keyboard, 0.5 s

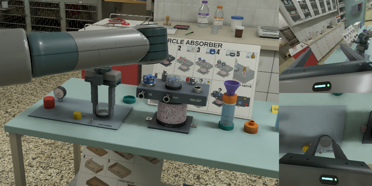R -121 544 1162, 0 100 0, 91 0 -40, 56. L -518 132 1316, 81 20 55, 53 17 -83, 128. Base. Camera 575, 1 37 93, 100 -3 0

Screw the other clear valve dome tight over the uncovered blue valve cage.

R> d2 r95 q18 x3
